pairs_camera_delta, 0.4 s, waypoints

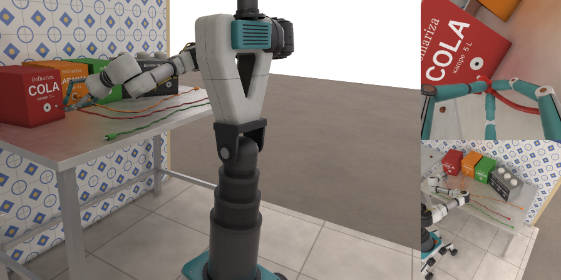R -505 -120 1121, -82 37 44, 46 88 11, 10, tips 0 -13 198, 10 3 200, -9 4 199. Base. Camera 1178, 4 -94 -33

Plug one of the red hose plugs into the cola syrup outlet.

position x=-17 y=+6 z=+12 rotation rx=+0.0 ry=+1.6 rz=+0.2 grip=-10 thumb thumb_x=+0 thumb_y=+7 thumb_z=-2 index index_x=-15 index_y=-6 index_z=-7 middle middle_x=+14 middle_y=-8 middle_z=-5 | base forward=+0 left=+0 turn_left=+0.0
